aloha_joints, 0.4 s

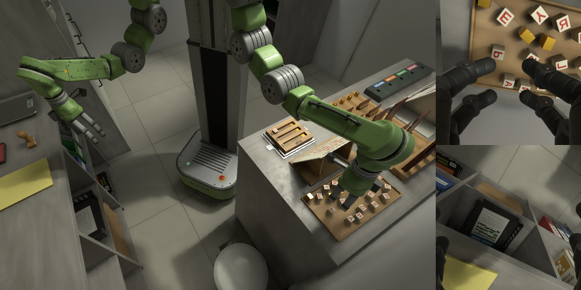R joints 7 -4 51 70 109 161 11, 503 -250 120, 0 0 -100, 0 100 0, 126, tips 18 -74 147, 18 74 147, -18 74 147, -18 -74 147. L joints 57 13 48 46 44 -129 -34, 354 645 108, 0 8 -100, -92 38 3, 24, tips 18 20 147, 18 -20 147, -18 -19 146, -18 20 147. Torso joints 733. Base. Camera 750 458 736, -52 -30 -80, -45 89 -4
[1.001, 0.227, 0.843, 0.796, 0.764, -2.253, -0.595, 0.19, 0.018, 0.020, 0.147, 0.018, -0.020, 0.147, -0.018, -0.019, 0.146, -0.018, 0.020, 0.147, 0.129, -0.067, 0.895, 1.220, 1.898, 2.807, 0.198, 1.00, 0.018, -0.074, 0.147, 0.018, 0.074, 0.147, -0.018, 0.074, 0.147, -0.018, -0.074, 0.147, 0.733, 0.000, 0.000, 0.000]

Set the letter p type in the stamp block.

[0.997, 0.233, 0.668, 0.878, 0.654, -1.978, -0.940, 0.19, 0.018, 0.020, 0.147, 0.018, -0.021, 0.147, -0.018, -0.020, 0.146, -0.018, 0.020, 0.147, 0.128, -0.068, 0.896, 1.219, 1.897, 2.807, 0.198, 1.00, 0.018, -0.074, 0.147, 0.018, 0.074, 0.147, -0.018, 0.074, 0.147, -0.018, -0.074, 0.147, 0.733, 0.000, 0.000, 0.000]
